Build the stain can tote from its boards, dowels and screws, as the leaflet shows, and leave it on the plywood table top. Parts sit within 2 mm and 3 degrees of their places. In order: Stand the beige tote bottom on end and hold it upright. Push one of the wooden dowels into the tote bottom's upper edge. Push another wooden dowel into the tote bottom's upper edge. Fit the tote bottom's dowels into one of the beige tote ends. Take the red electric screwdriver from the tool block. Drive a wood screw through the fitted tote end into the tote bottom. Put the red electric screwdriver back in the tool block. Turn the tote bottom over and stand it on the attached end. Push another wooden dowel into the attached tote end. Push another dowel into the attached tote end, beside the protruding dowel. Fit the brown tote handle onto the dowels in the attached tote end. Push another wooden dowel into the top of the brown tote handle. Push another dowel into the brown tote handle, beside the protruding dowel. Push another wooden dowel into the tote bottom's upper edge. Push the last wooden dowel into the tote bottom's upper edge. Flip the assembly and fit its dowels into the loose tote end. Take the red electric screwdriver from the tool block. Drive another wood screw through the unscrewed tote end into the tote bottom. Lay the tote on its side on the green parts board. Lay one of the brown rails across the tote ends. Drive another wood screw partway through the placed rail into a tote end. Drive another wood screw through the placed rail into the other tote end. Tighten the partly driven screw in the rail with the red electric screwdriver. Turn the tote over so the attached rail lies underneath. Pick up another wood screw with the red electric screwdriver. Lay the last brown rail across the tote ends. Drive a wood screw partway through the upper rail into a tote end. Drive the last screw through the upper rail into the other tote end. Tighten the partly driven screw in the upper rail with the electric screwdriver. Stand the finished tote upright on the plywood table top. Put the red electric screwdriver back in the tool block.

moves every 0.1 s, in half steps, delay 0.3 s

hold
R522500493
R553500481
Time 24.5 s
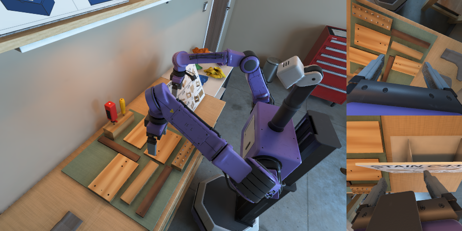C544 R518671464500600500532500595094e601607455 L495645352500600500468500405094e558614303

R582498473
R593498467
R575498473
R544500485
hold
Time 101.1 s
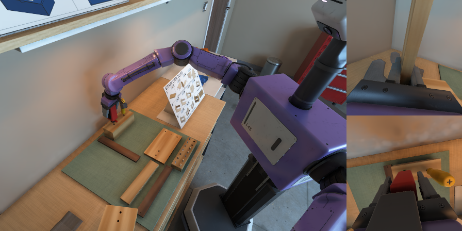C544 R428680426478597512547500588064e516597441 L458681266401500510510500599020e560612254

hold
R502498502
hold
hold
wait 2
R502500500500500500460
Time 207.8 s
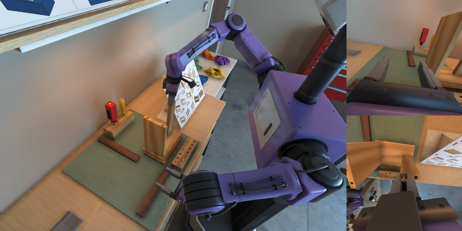C544 R508652419499600500520500598016e573572467 L500691342413500549549500587072e524613293

Re502498500
hold
hold
hold
R500498498500502500484
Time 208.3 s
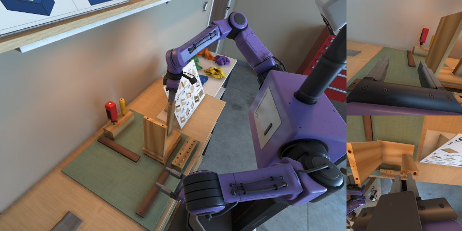C544 R508647419499600500520500598016e574571467 L500691342413500549549500587072e524613293

hold
R500500500
hold
hold
R500506500
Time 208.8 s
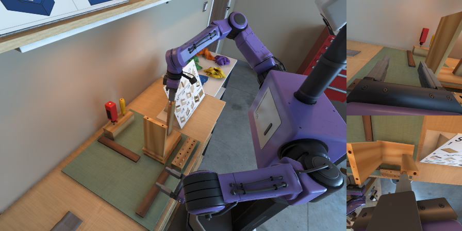C544 R508647419499600500521500598000e574571467 L500691342413500549549500587072e524613293

R500514500
R500522500
R500524500
R500526502
R498530502
R498534502
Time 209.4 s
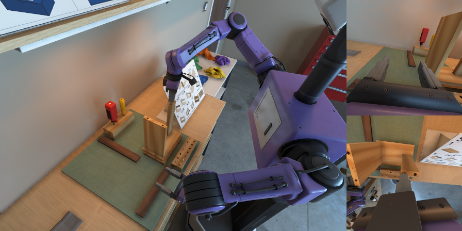C544 R508648419499600500521500598000e574571467 L500691342413500549549500587072e524613293

R498538502
R498540502
R495540503
R495540503
hold
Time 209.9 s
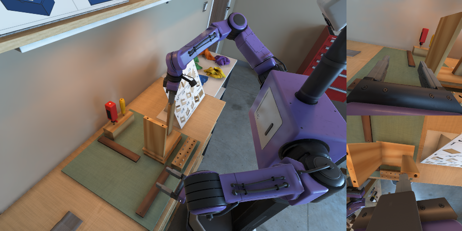C544 R508650419498600500521500598000e573572467 L501690342413500549549500587072e524613293

hold
hold
R497538503
hold
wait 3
R495544505
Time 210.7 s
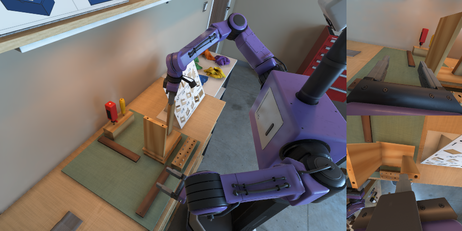C544 R508651419497600500521500598000e573572467 L501690342413500549549500587072e524613293

R495552505e485524503
R495552505
R491502504500500500510
R489506504500500498505
hold
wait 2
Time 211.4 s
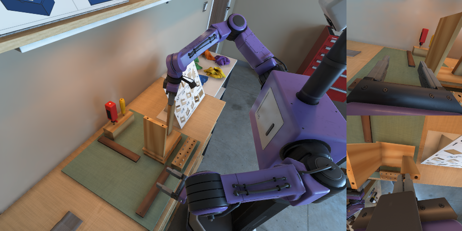C544 R508652419498600500521500598010e572573467 L501691342413500549549500587072e524613293

R507506495498500500492
R509508496498498498500
R507512497498498498504
R507518497
hold
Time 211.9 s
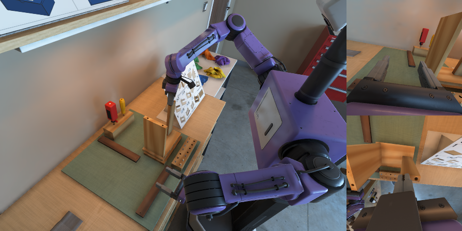C544 R507652419498600500521500598005e572573467 L500690342413500549549500587072e524613293

R504518499
hold
R502518500499500496500
R504518499
hold
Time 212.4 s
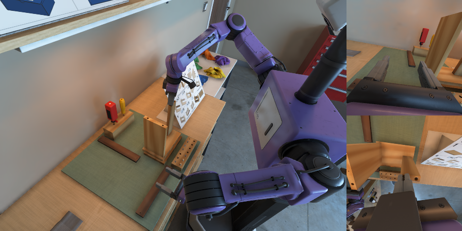C544 R508652419498600500520500598005e573572467 L500691342413500549549500587072e524613293

hold
hold
R507510497498500498516
R509498496
R509470488e506490499
R513446476e510478494
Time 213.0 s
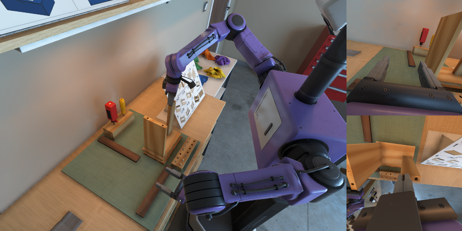C544 R508652419498600500520500598005e573573467 L500691342413500549549500587072e524613293

R525476450e498482483
R536524428e480492471
R541568415e465504462
R540586412e456512456
R539594416e453518453
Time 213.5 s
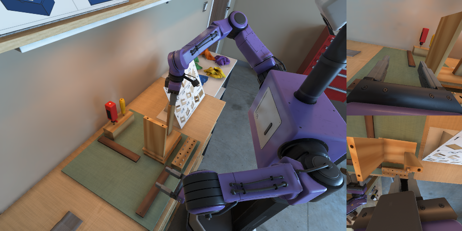C544 R511648413499600499520501598021e574570466 L500691342413500549549500587072e524613293

R540598419e450524448
R539598423e449530444
R539600425e448534438
R537602426e449540434
R534606430e450546430
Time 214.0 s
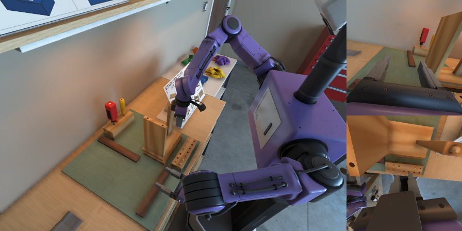C544 R520667395499600500520500598021e565572457 L500691342413500549549500587072e524613293

R531610435e454554429
R526612444e458560429
R519610461e465564443
R511598478e473562455
R504568493e484544478
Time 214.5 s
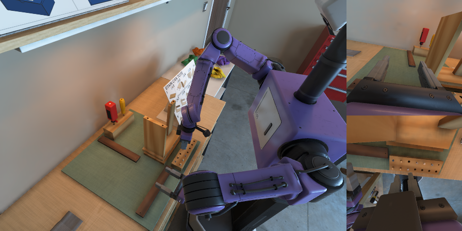C544 R527690380500600500520500598021e554581442 L500691342413500549549500587072e524613293

hold
hold
hold
R500500500
R500502500
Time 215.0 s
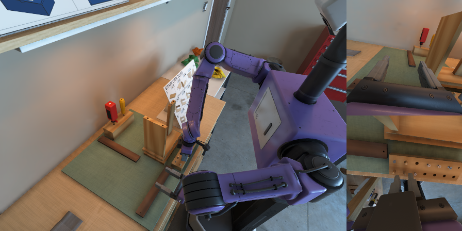C544 R529706376499600499520501598021e549592433 L500691342413500549549500587072e524613293

R498514502
R495528503
R495536503
R498534502
R500522500
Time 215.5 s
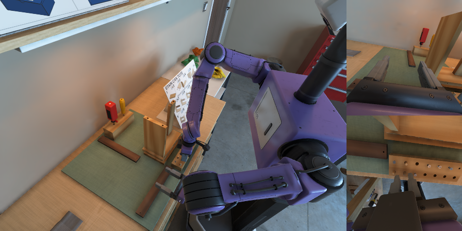C544 R529707376499600499520501598021e549592433 L500691342413500549549500587072e524613293

hold
R500502500500500500500
hold
hold
R500500500500500500479
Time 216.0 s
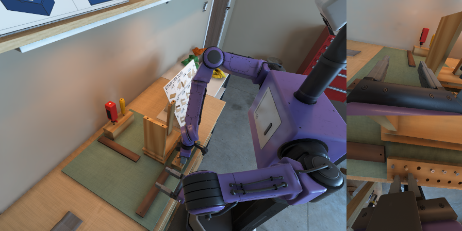C544 R529712376499600499520501598021e548596431 L500691342413500549549500587072e524613293

hold
hold
hold
hold
hold
R500474500
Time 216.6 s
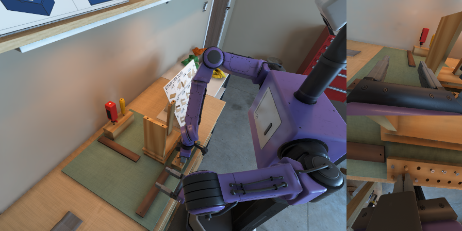C544 R529712376499600499520501598006e548596431 L500691342413500549549500587072e524613293

R500444502e510464521
R495412513e519442537
R492396529e527436555
R486386546e535432565
R481384559e544434573
R477386569e549440574
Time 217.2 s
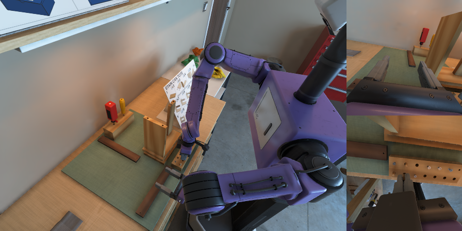C544 R529704376499600499520501598006e549591434 L500691342413500549549500587072e524613293

R476390575e555448575
R473390578e558456572
R472392580e559462568
R472394582e560468562
R472396582e559472556
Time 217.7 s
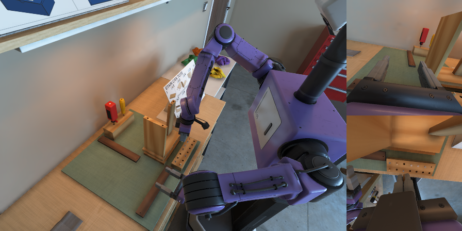C544 R524680389499600499520501598006e558577450 L500691342413500549549500587072e524613293

R472396584e557476549
R471396586e554480542
R470400590e549486537
R470412592e542492532
R472454580e525504526
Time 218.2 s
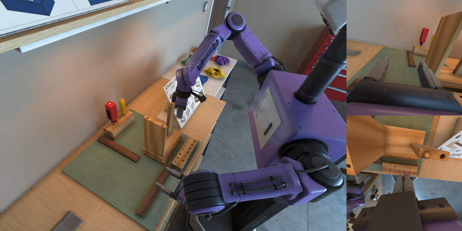C544 R518657406499600499520501598006e572570464 L500691342413500549549500587072e524613293

R478496563e510514521
R486518536
R492514517
hold
hold
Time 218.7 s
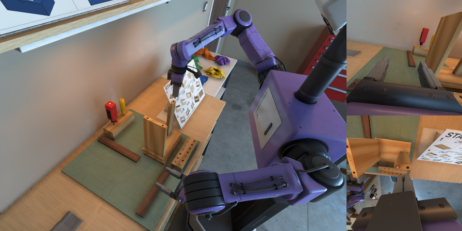C544 R512642423499600499520501598006e580569471 L500691342413500549549500587072e524613293

hold
hold
R500508500
R500518500
R502526500
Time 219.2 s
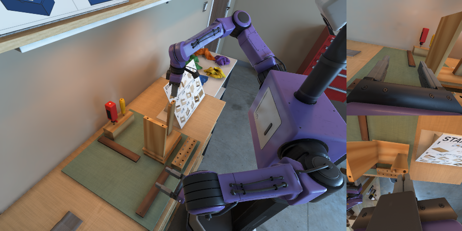C544 R512644425499600499520501598006e580570472 L500691342413500549549500587072e524613293

R500526500
R500522500
R500520500
R500518500
R500514500
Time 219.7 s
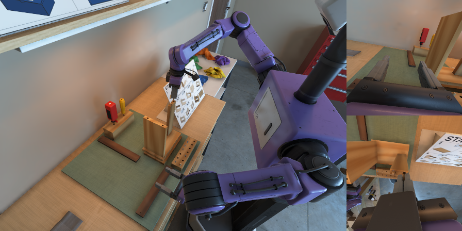C544 R512648426499600499520501598006e579571472 L500691342413500549549500587072e524613293

R500514500
R498514500
hold
hold
hold
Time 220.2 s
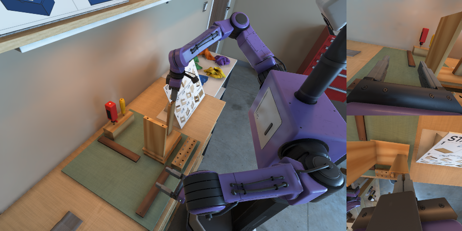C544 R512650426499600499520501598006e578572472 L500691342413500549549500587072e524613293

R500510500500500500510
R500506500
R500498500
R498480500
R502472498e506494501
R502470498e506496501
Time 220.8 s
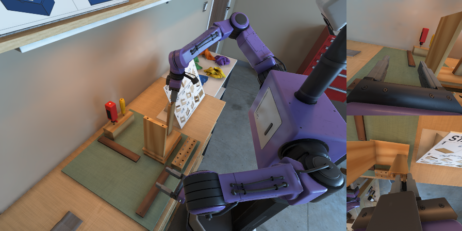C544 R512652426499600500520500598016e578572472 L500691342413500549549500587072e524613293

hold
R498490500
hold
hold
hold
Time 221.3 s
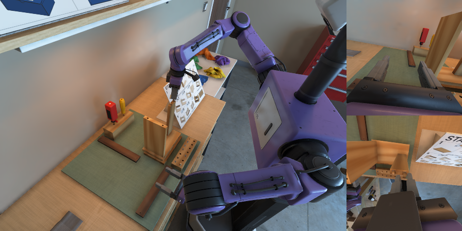C544 R512647425499600500520501598016e579571472 L500691342413500549549500587072e524613293

R502500500500500500484
hold
hold
hold
hold
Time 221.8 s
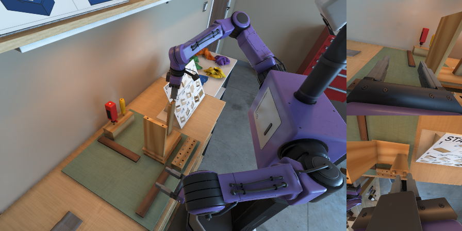C544 R512647425499600499520501598004e579571472 L500691342413500549549500587072e524613293

R500506500
R500514500
R500522500
R500526502
R500526502
R498530502
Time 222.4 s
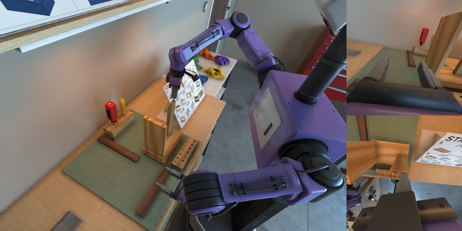C544 R512648425499600499520501598000e579571472 L500691342413500549549500587072e524613293

R498534502
R497538503
R497538503
R495540503
R495540503
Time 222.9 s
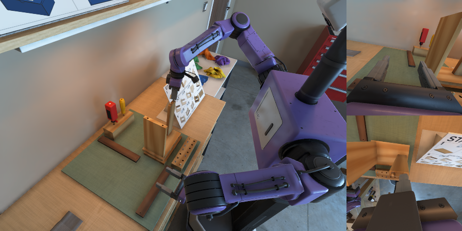C544 R512650425498600500520501598000e578572472 L501690342413500549549500587072e524613293

hold
R493504503500500500510 L493504503
R493504503500500498505
hold
R496500501
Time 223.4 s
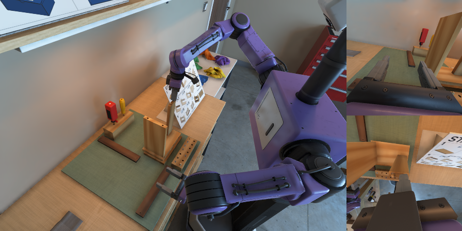C544 R512651425498600500520501598000e578573472 L501690342413500549549500587072e524613293

hold
R498502500500500502497
R498502500
R500504498
R505510497500500498504
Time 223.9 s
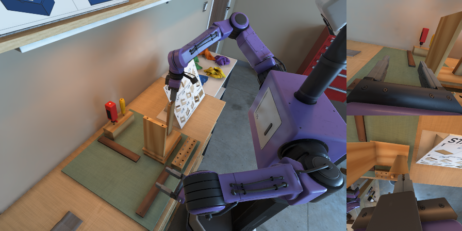C544 R511651426499600500520500598004e578572471 L500691342413500549549500587072e524613293

R505516497
R502522498
R502524498
hold
hold
